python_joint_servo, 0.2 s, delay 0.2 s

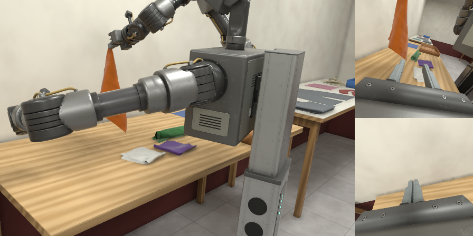R joints 150 -16 -127 104 -71 -5 37, 593 -44 1235, 87 -28 -40, -31 -95 0, 2. L joints 73 55 -89 88 -14 62 61, 536 208 1006, -12 -99 -7, -99 12 0, 46. Torso joints 702. Base. Camera -280 1061 1346, 42 -86 -28, -89 -46 7
right.servo_j([2.623, -0.274, -2.213, 1.808, -1.236, -0.080, 0.640])
right.gripper.move(0.002)
left.servo_j([1.271, 0.962, -1.558, 1.531, -0.238, 1.085, 1.073])
left.gripper.move(0.046)
torso.move(0.702)
base.move(0.000, 0.000, 0.000)

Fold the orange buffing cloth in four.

right.servo_j([2.620, -0.259, -2.206, 1.827, -1.232, -0.106, 0.638])
right.gripper.move(0.005)
left.servo_j([1.271, 0.962, -1.558, 1.531, -0.238, 1.084, 1.073])
